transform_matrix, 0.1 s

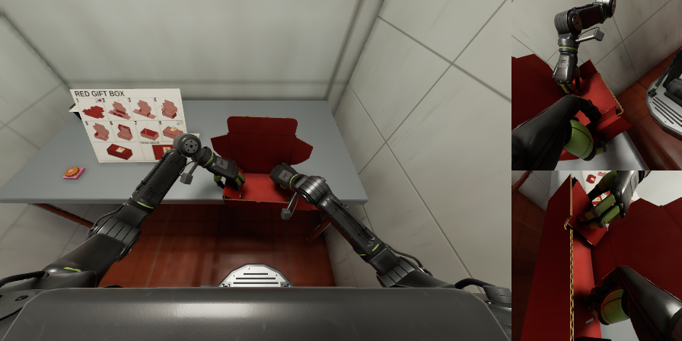R 469 -97 827, 43 -14 -89, 61 78 17, 0, tips 15 37 124, 24 48 125, 6 49 125, -10 43 56, -22 42 51. L 428 100 854, -1 2 -100, 5 100 2, 39, tips 15 -23 124, 24 -77 125, 7 -78 125, -10 -40 66, -22 -39 59. Base. Head 0 54. Camera 94 0 1407, 59 0 -80, 0 -100 0
right matrix: -0.672 0.605 0.427 0.469 0.612 0.778 -0.140 -0.097 -0.417 0.167 -0.893 0.827; gripper: 0.000; thumb: 0.015 0.037 0.124; index: 0.024 0.048 0.125; middle: 0.006 0.049 0.125; ring: -0.010 0.043 0.056; little: -0.022 0.042 0.051
left matrix: -0.999 0.048 -0.006 0.428 0.048 0.999 0.017 0.100 0.007 0.017 -1.000 0.854; gripper: 0.039; thumb: 0.015 -0.023 0.124; index: 0.024 -0.077 0.125; middle: 0.007 -0.078 0.125; ring: -0.010 -0.040 0.066; little: -0.022 -0.039 0.059
base: 0.000 0.000 0.000
head: 0.000 0.935

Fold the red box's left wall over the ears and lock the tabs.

right matrix: -0.678 0.609 0.412 0.467 0.615 0.776 -0.136 -0.097 -0.403 0.161 -0.901 0.818; thumb: 0.024 0.066 0.110; index: 0.020 0.037 0.119; middle: 0.004 0.032 0.113
left matrix: -0.998 0.065 0.002 0.433 0.065 0.998 0.017 0.104 -0.001 0.017 -1.000 0.853; gripper: 0.034; thumb: 0.015 -0.027 0.124; middle: 0.007 -0.076 0.125; little: -0.021 -0.039 0.058
